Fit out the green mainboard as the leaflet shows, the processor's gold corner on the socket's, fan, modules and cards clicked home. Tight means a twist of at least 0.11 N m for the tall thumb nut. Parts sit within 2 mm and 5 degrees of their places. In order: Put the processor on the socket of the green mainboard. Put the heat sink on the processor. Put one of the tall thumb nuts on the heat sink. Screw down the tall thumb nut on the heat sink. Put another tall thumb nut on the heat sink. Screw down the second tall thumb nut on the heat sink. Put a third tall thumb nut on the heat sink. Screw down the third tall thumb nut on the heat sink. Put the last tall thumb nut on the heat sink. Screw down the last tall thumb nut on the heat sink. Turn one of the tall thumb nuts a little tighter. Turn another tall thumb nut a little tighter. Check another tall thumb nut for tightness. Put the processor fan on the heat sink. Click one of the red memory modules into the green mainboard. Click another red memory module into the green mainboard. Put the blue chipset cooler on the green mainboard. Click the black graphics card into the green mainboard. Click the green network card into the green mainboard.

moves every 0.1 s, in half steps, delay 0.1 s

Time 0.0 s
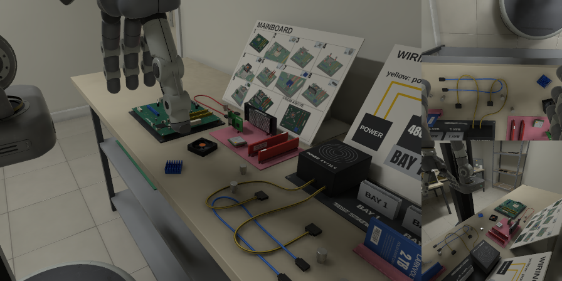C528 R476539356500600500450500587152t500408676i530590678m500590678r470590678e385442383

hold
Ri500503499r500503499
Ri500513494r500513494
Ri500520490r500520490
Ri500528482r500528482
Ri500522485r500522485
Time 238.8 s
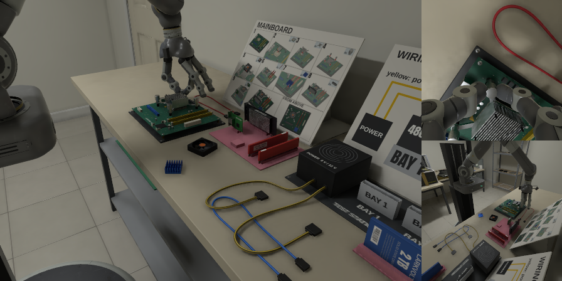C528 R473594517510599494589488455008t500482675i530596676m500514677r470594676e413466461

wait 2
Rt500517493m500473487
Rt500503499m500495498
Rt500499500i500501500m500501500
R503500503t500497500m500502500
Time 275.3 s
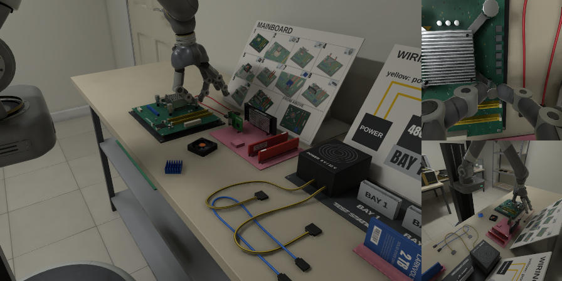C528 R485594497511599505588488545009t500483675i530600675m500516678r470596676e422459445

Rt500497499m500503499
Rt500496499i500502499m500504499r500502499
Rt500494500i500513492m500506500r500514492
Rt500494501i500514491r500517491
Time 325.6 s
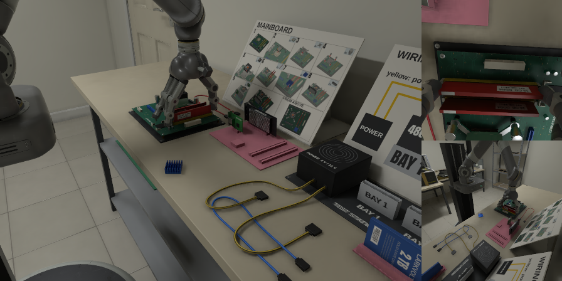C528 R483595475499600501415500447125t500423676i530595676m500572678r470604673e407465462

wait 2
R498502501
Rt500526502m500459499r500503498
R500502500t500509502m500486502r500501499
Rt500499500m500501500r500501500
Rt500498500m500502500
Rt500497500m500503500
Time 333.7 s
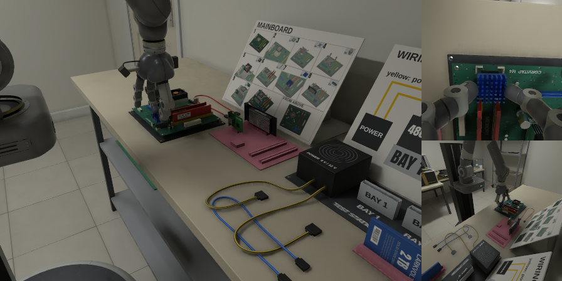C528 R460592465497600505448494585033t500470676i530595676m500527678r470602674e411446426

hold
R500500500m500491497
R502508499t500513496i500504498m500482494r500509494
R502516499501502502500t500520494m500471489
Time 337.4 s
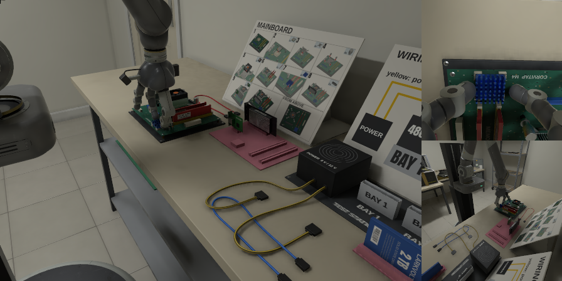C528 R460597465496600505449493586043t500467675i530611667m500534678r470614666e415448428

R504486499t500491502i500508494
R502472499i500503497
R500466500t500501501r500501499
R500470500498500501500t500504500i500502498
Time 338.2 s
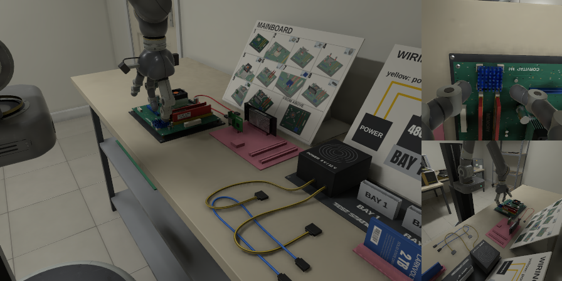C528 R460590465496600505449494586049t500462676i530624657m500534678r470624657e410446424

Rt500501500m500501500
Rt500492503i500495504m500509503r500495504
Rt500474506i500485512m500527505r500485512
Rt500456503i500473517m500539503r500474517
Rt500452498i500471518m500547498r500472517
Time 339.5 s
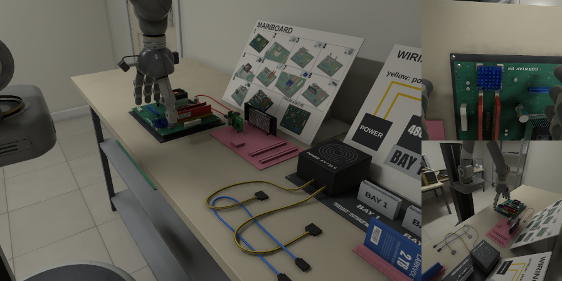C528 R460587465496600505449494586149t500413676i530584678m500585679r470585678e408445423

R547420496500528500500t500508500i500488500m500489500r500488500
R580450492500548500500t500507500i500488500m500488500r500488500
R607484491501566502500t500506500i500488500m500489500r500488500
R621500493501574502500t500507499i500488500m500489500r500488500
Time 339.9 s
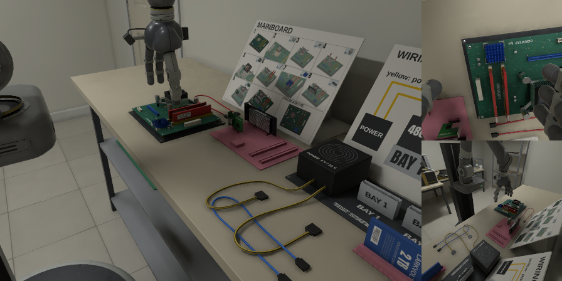C528 R470572464498600506469494595124t500424676i530569678m500571678r470569678e405443418

R622502490500576500500t500507499i500488500m500488500r500488500e557530545
R619500489501574497500t500508499i500488500m500488500r500488500
R620500491501572496500t500509500i500488500m500488500r500488500
R622500490501574496500t500510500i500488500m500488500r500488500
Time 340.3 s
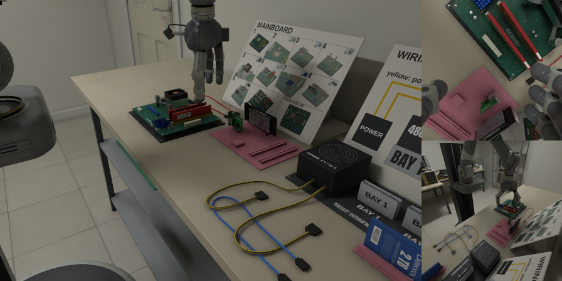C528 R497572462500600507526493596103t500431676i530555678m500557678r470555678e418450428

R617502490501572497500t500511500i500488500m500488500r500488500
R607502491501566497500t500511500i500488500m500488500r500488500
R591502493501556497500t500511500i500488500m500488500r500488500
R560506495501538496500t500511500i500488500m500488500r500488500
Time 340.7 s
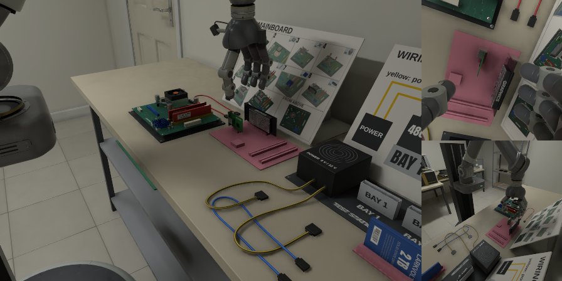C528 R523572460504600505572493569078t500442676i530541678m500544678r470542678e432461437

R531510497501520496500t500512500i500495500m500488500r500495500
R513510500501508497500t500512500i500495500m500495500r500495500
R508510499499504498500t500512500i500497500m500495500r500497500
R506510500t500512500
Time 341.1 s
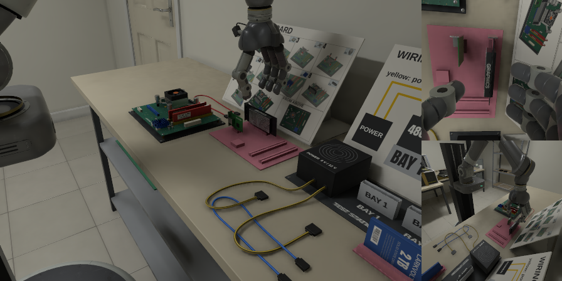C528 R532574460506600504584492553053t500455676i530532678m500531678r470532678e438466440

R503510501t500508500i500499500m500499500r500499500
R500512500t500505499i500496499m500496499r500496499
R499512498t500503500i500499500m500499500r500499500
R499510498t500505499i500498500m500497500r500498500
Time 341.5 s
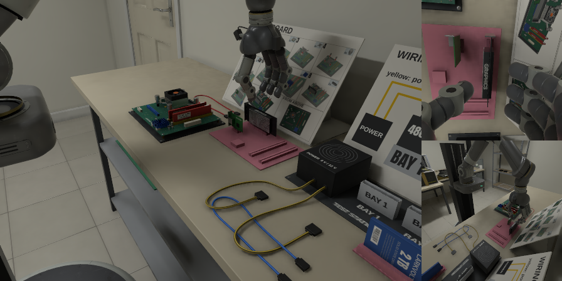C528 R532576460507600504585492553041t500465676i530529678m500529678r470529678e439467441

R500510500t500511497i500495499m500495499r500495499
R500512500t500501500i500499500m500500499r500499500
R500512500t500500501i500502500m500502500r500502500
R500510500m500504501
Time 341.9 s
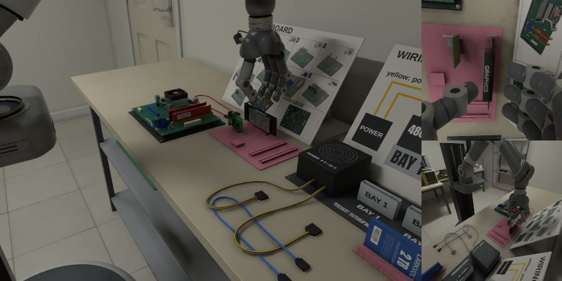C528 R532579460507600504585492553029t500472674i530525677m500525677r470525677e440468441

R500508500t500499501
R500506500
hold
hold
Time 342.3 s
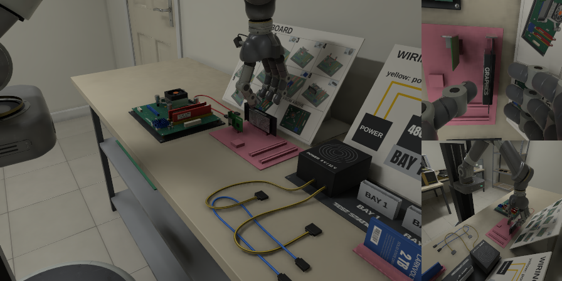C528 R532581460507600504585492553036t500469676i530528678m500528678r470529678e440468441

hold
R498516501502502499500
R498530501
R498536501
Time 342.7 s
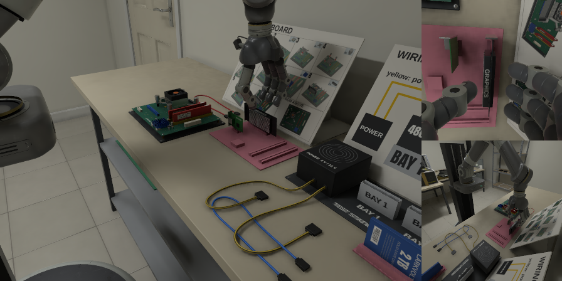C528 R532583460507600504585491552036t500469676i530529678m500528678r470529678e440469441

R500534500e510514511
R500532500e510514511
R500528500t500504500i500496500m500496500r500497500e510512505
R499518498t500505500m500495500r500496500e507508502
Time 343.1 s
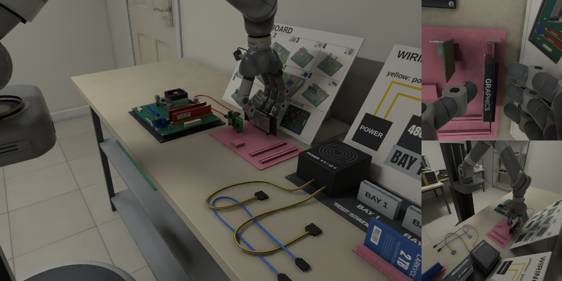C528 R532591460507600504585492552036t500469676i530528678m500528678r470529678e443472443

Rt500505500i500496500m500495500e503502501
Rt500505500i500496500m500495500r500496500
Rt500505500i500496500m500495500r500496500
Rt500505500i500496500m500495500r500496500
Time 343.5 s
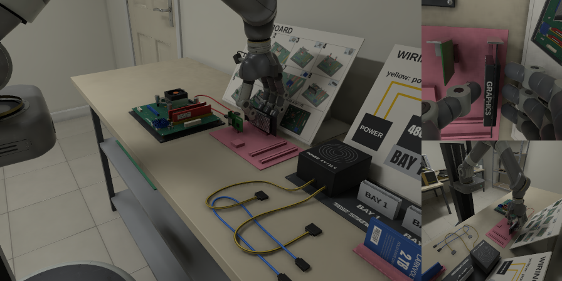C528 R532592460507600504585491552024t500475676i530524678m500522678r470524678e443472444

Rt500505500i500496500m500495500r500496500
Rt500505500i500496500m500495500r500496500
Rt500505500i500496500m500495500r500496500
Rt500499500i500496500m500499500r500496500
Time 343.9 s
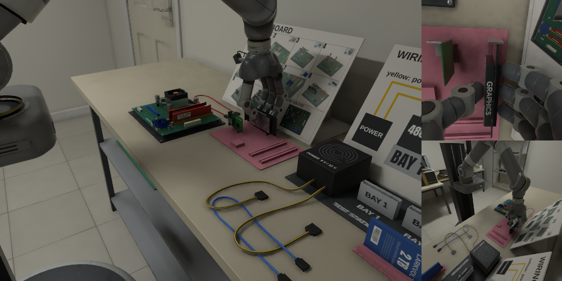C528 R532592460507600504585491552015t500480676i530519678m500518679r470520678e443472444

Rt500499500i500496500r500496500
Ri500501500r500496500
Ri500501500r500499500
Rt500508497i500497499m500495498r500498499
Rt500515494i500492498m500491497r500495498
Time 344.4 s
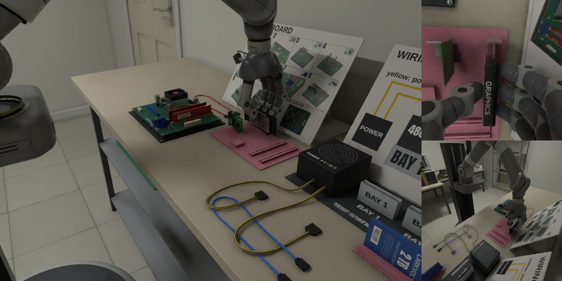C528 R532592460507600505585491552015t500478676i530518678m500517679r470517678e443472444

Rt500520491i500489496m500489495r500491496
Rt500519492m500489496
hold
R500496500i500491497
R500480500
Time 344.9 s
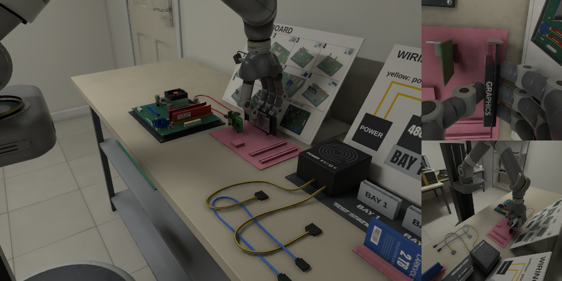C528 R532592460507600505585491552011t500481675i530516678m500516678r470516677e443472444

R500458500
R498434501
R491418503
R459424515501500502500
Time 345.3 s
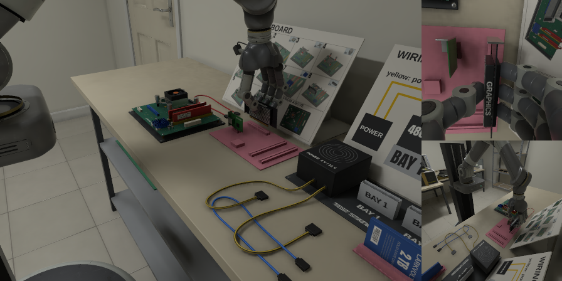C528 R532584460508600505585491552011t500481675i530516678m500516678r470516677e440469442

R422446530
R398472541499500503500
R388490544
R388500542497500503500
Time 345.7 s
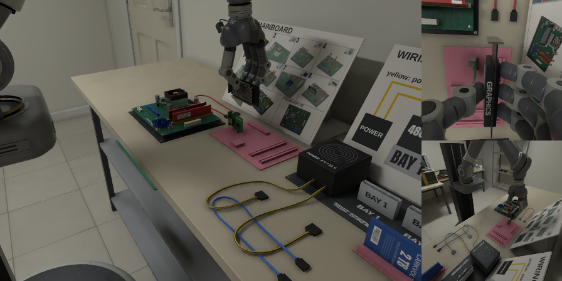C528 R517571466507600505585491552011t500481675i530516678m500516678r470516677e427458440

R386500543
R386500543
R388500542499500503500
R388498542e442480487
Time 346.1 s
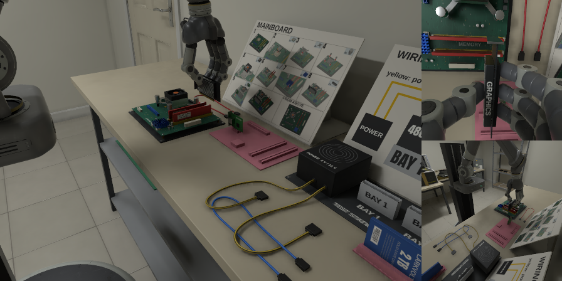C528 R491571475506600504585492552011t500481675i530516678m500516678r470516677e411450437

R388498542498500505500
R386500543
R392504541
R410518534
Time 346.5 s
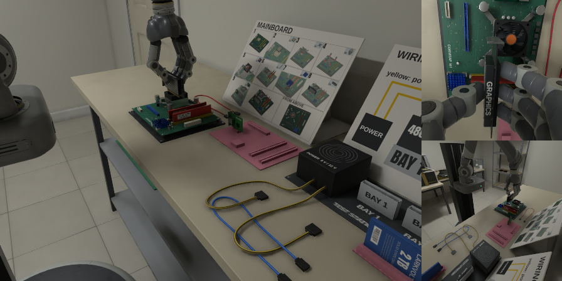C528 R466571485505600503586494552011t500481675i530516678m500516678r470516677e399446432

R433536526
R465548515
R489550504
R500530500
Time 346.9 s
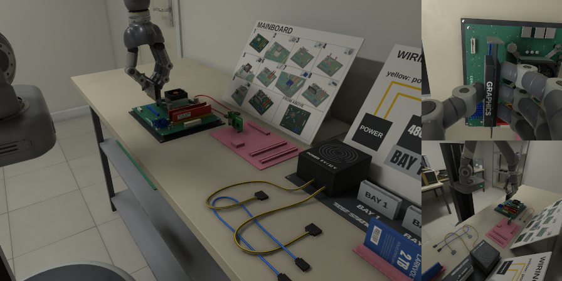C528 R451579490505600502585495552011t500481675i530516678m500516678r470516677e395446434

R502508499501500502500t500517493i500490496r500491497
hold
hold
hold
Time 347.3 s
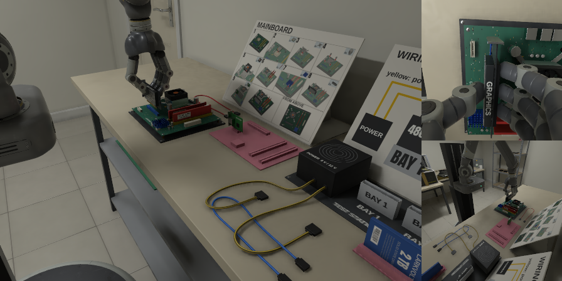C528 R451583490504600503586496552011t500481675i530516678m500516678r470516677e396447437

R499512498t500525488i500486494m500485494r500486494
R499522498t500527487i500485494m500484494r500485494
R502520499
R502510499
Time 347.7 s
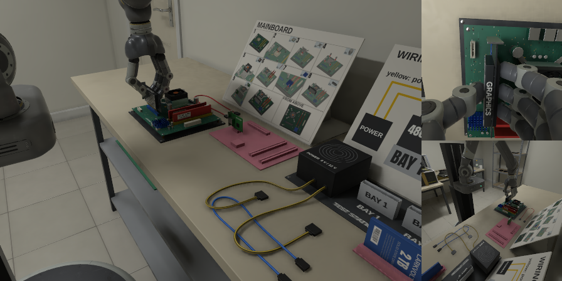C528 R451585490503600503586496552011t500481675i530516677m500516678r470516677e397448438

R500508500i500485494
R499510498
R499510498
R497512499
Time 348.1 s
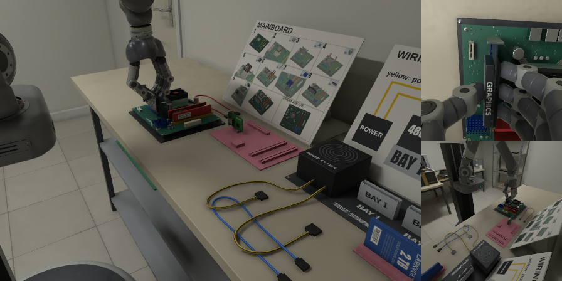C528 R451587490504600503586495552010t500482675i530516677m500516678r470516677e398449440

R499516498
R500518500
R498520501
R497520499t500527486
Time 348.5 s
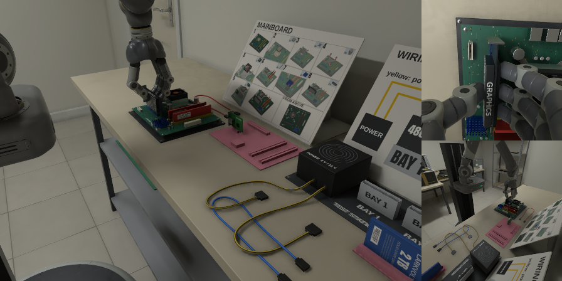C528 R451588490504600503585495552010t500482675i530516677m500516678r470516677e398449440

hold
R499516498
R499510498
R499504498
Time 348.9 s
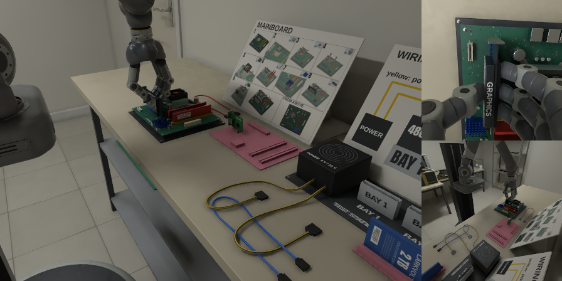C528 R451589490504600503585495552010t500482674i530516677m500516678r470516677e398449441

R499504498
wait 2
R499502498
R499500498t500521491i500489496m500488495r500489496
Rt500507498i500496499m500496499r500496499
Rt500499500i500501500m500501500r500501500
Rt500498500i500502500m500502500r500502500
Rt500497500i500503500m500503500r500503500
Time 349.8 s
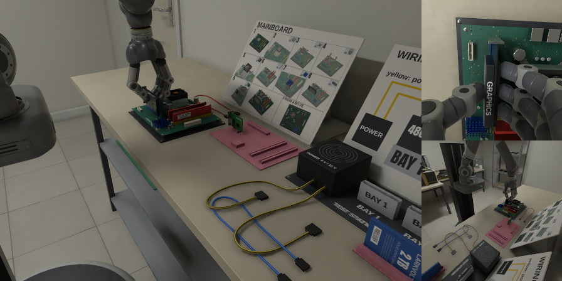C528 R451588490504600503585495552013t500481675i530517678m500517678r470517678e398449440

Rt500496500i500504500m500504500r500504500
Rt500491500i500509500m500509500r500508500
Rt500493500i500507500m500507500
hold
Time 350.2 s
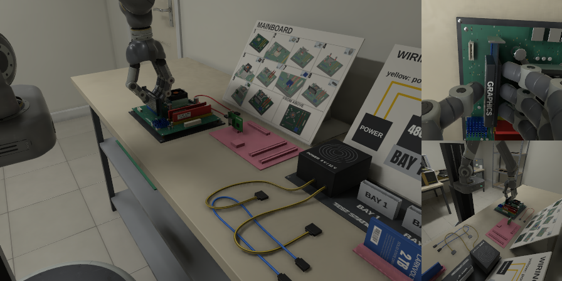C528 R451589490503600503586496552022t500477675i530521678m500521678r470521678e398449440

hold
R500496500
R500480500
R500466500
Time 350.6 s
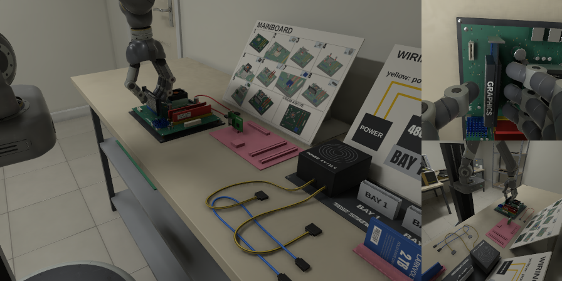C528 R451588490503600503586496552031t500472675i530526678m500526678r470526678e398449440

R500476500
R500492500
hold
hold
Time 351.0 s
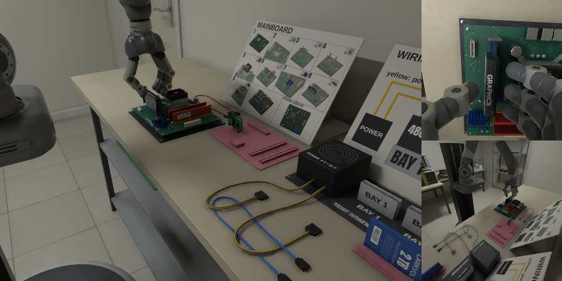C528 R451583490504600503586496552031t500472675i530526678m500526678r470526678e397447437

Rt500499501i500501500m500501500r500501501
Rt500490504i500514503m500509503r500515504
Rt500470507i500540506m500530505r500545504
Rt500450504i500574494m500545503r500578491
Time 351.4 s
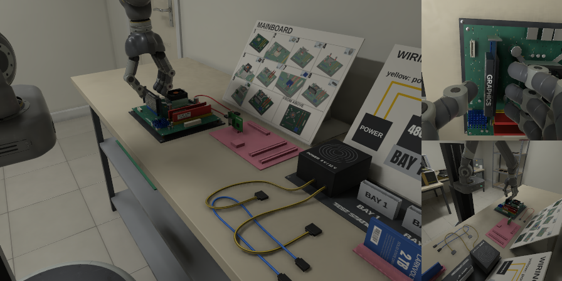C528 R451583490503600503586496552040t500467677i530533680m500531680r470534680e397447437

Rt500446498i500580479m500554497r500581477
Rt500459494i500559475m500539494r500555476
Rt500478494m500522495
Rt500489496i500513490r500510492
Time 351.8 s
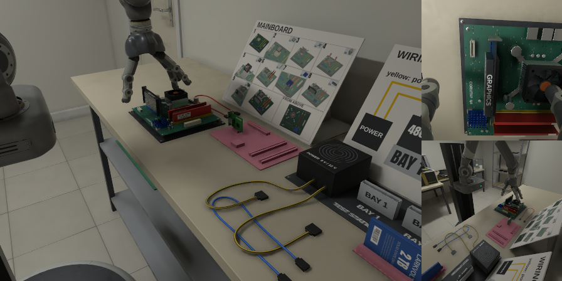C528 R451583490504600503586496552149t500414679i530616664m500586679r470618663e397447437

Rt500495498
R500496500t500501499m500496500
R500474500t500511499m500488500
R502450499499498498500
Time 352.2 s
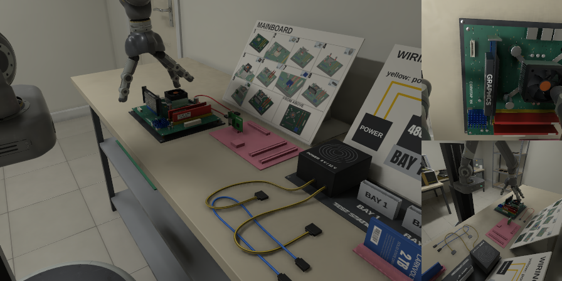C528 R451582490503600503585496552152t500410677i530624658m500588678r470625657e397447437

R511436494499492498500t500510499m500489499
R525436487498480501500t500508499m500489499
R556460473498462501500t500508500m500489500
R580488463499446498500t500507500m500488500
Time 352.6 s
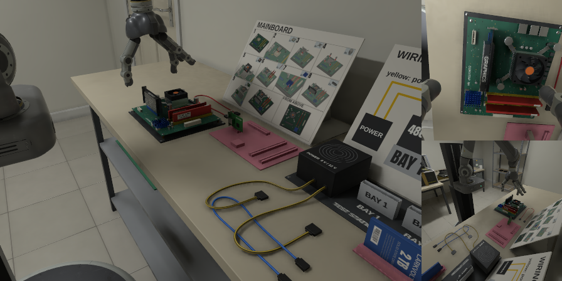C528 R455569488504600503579495562126t500422676i530624657m500572678r470625657e395444428

R591500459499438498500t500507500m500487500
R591500457499436498500t500507500m500488500
R590500455499438498500t500508500m500488500
R591500457499438496500t500508500m500488500e541514513
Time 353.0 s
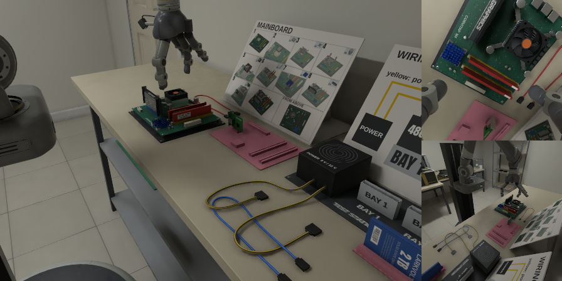C528 R475569479503600505541495591104t500430676i530624657m500558678r470625657e403446429

R591502457501438496500t500509500m500488500
R591500457501436497500t500509500m500495500
R594500454501436497500t500510500m500495500
R593502456503436497500t500510500m500497500
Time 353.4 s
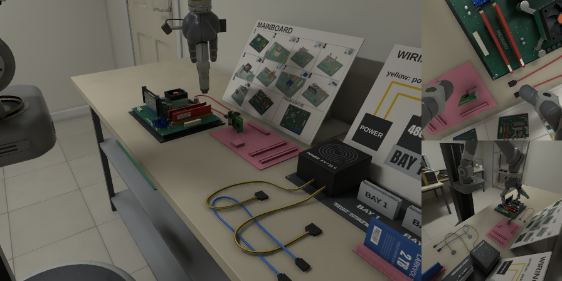C528 R496569469502600506492494600084t500439676i530624657m500547678r470625657e414449431

R587502458503438497500t500510500
R569508467501452497500t500509500
R543518478501470497500t500502500m500494500
R522524490501484497500t500510499i500497502m500481497r500497502
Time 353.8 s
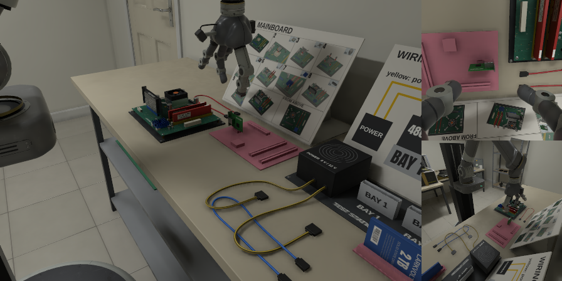C528 R513570461500600508453493588071t500450676i530624657m500544678r470625657e428455429

R511524494499492498500t500504500i500500499m500501500r500500499
R507526495i500501499m500505501r500501499
R504526499
R500528500500500500500
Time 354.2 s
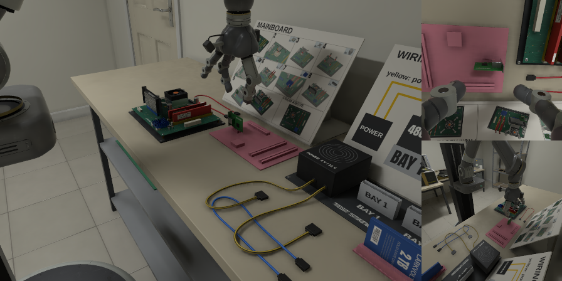C528 R515576460500600508448493585063t500454676i530624657m500541678r470624657e433458430

R500528500
R500528500
R498526501
R498516501e503504508
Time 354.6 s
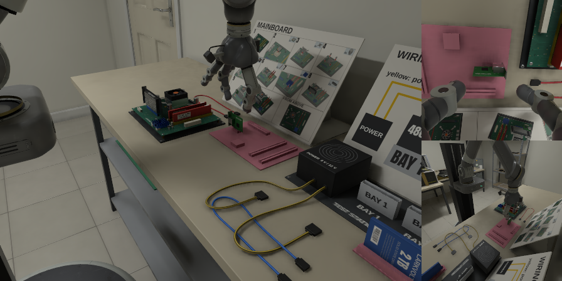C528 R516582460500600508448493585066t500454676i530625657m500543679r470625657e435460431

Re498502507
R500500500
hold
hold
hold
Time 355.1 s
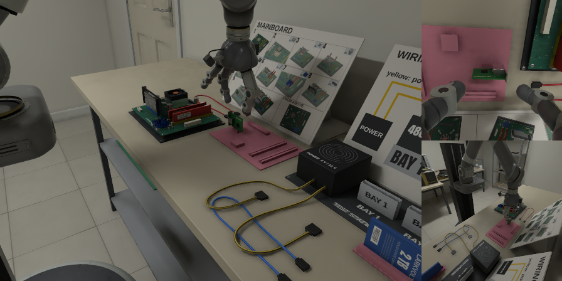C528 R515584460500600508448493585066t500454676i530625657m500543679r470625657e436460432

R500520500500498500500
R502540499
R502546499
R500538500
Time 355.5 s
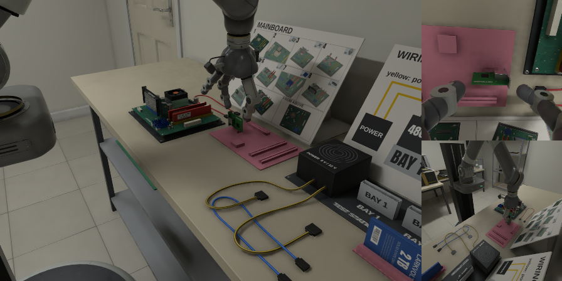C528 R516590460500600508447493584066t500454676i530625657m500543679r470625657e438462433

R498522501
hold
hold
hold
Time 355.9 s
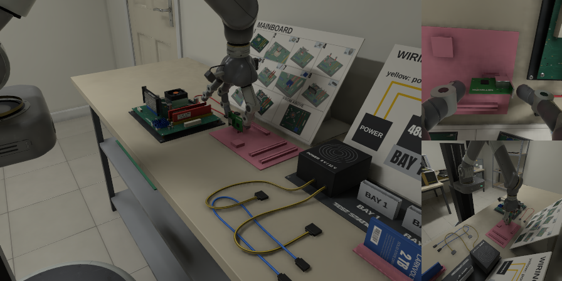C528 R515594460500600508447493584066t500454676i530625657m500543679r470625657e440464434

hold
R501500497
Rt500504500m500495500
Rt500512500m500489500
Rt500503499i500499501m500495499r500499501
